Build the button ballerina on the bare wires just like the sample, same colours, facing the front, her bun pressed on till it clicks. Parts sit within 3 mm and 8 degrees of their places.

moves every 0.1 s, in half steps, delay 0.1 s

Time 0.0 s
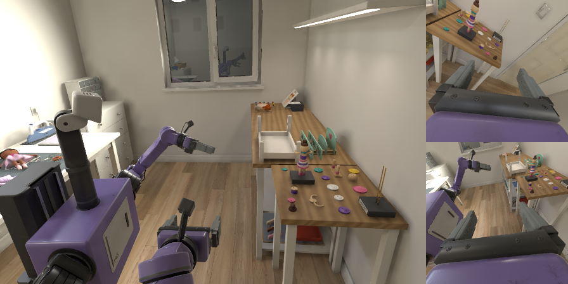C522 R485596375514529595599498486094e411618287 L495613516593530479491462408094e387655547

hold
R500496500 L500496500
R500488500e500488500 L500488500e500488500
R500476500e500476500 L500476500e500476500
R500462500e500460500 L500462500e499460498
R500448500e500448500 L500448500e500448500
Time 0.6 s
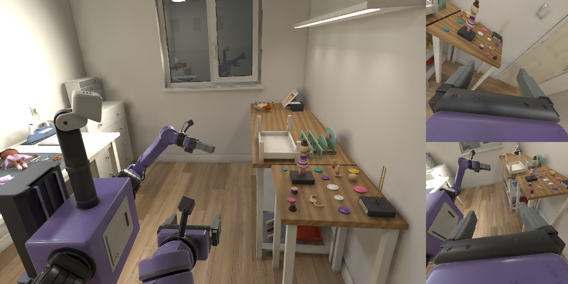C522 R485595375514529595599498486094e411617287 L495612516593530479491462408094e388654547

R500436500e501440502 L500436500e504438502
R500430500e503436500 L500430500e506436505
R500434500e503440500 L500432500e505438504
R500438500e500440500 L500438500e503440500
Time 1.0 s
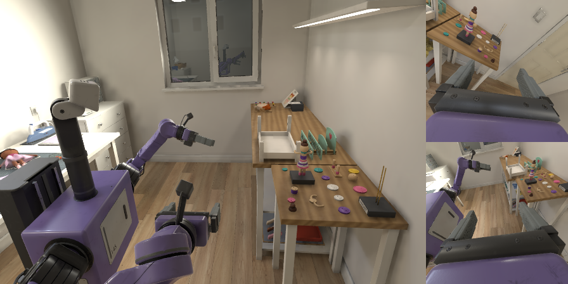C522 R485586375514529595599498486094e411608287 L495603516593530479491462408094e388645547

R500442500e500442500 L500440500e499442498
R500438500e500438500 L500438500e500438500
R500438500e500438500 L499438498e500438500
R500436500e500438500 L500438500e500438500
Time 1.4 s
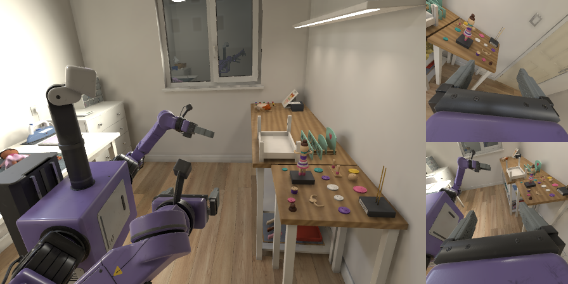C522 R485576375514529595599498486094e412598287 L495593516593530479491462408094e388636547

R500438500e500440500 L500440500e499440498
R500438500e500438500 L500438500e500438500
R499440498e497440500 L500440500e497440500
R499440498e497440500 L500440500e500440500
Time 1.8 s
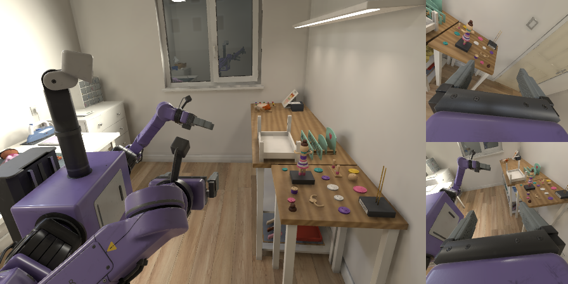C522 R485566375514529595599498486094e412589287 L495583516593530479491462408094e388626548

R500440500e500442500 L500442500e500442500
R500444500e500442500 L500444500e500444500
R500444500e500444500 L500444500e500444500
R500446500e500444500 L500446500e499444498
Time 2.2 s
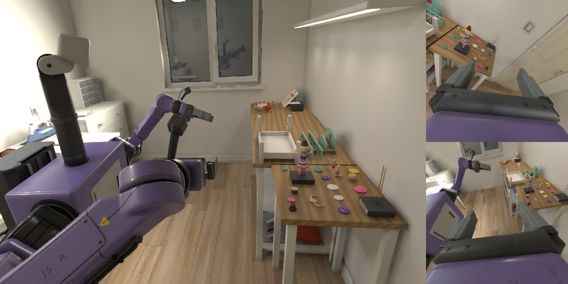C522 R485557375514529595599498486094e412579287 L495574516593530479491462408094e388617548

R500452500e497446500 L500450500e495448496
R500462500e496454498 L500462500e492456496
R500476500 L500476500e492472496
hold
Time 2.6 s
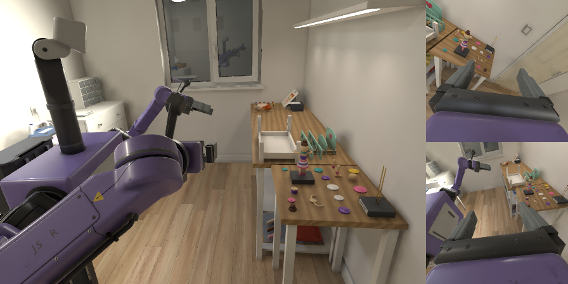C522 R485549375514529595599498486094e411571287 L495566516593530479491462408094e388608547

hold
hold
hold
hold
B500500504
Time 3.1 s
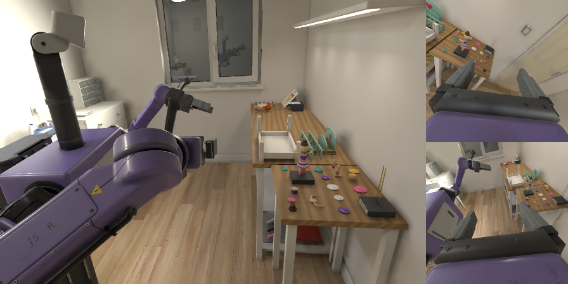C522 R485547375514529595599498486094e411569287 L495564516593530479491462408094e387607547

B500500511
B500500519
B500500526
R500500503 L497500502 B500500532
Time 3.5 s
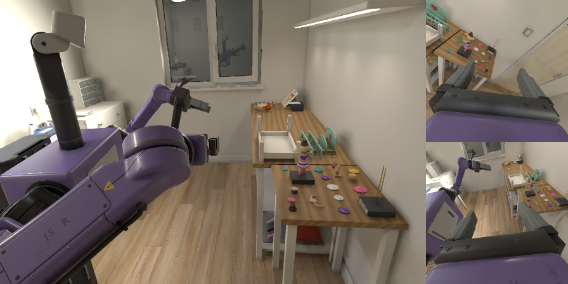C522 R486547378511529595599498490094e414569288 L492564520594530482494462408094e384607547

B500500539
B500500545
B500500552
B500500557
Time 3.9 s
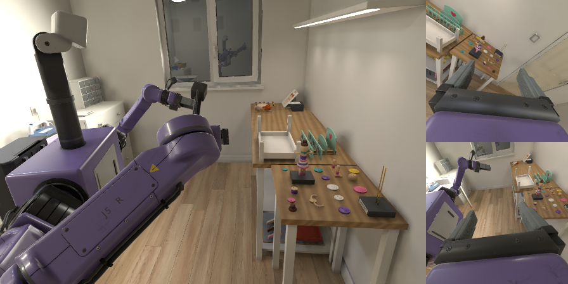C522 R490547390500529596600498501094e428569291 L480564531595530492505462408094e371607546

R500500503 B500500563
B500500568
L498498501 B500500573
B500500577
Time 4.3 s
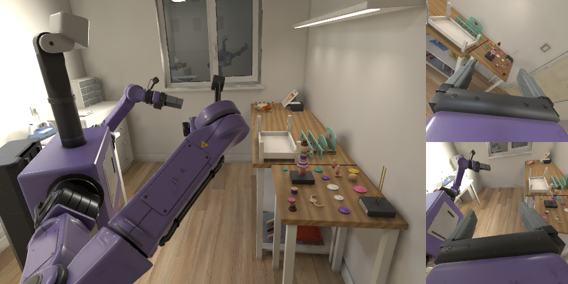C522 R494548410483529594598498519094e449569301 L458564547595530510521462410094e349607542

B500500580
L498500501 B500500583
R500498500 B500500586
B500500589
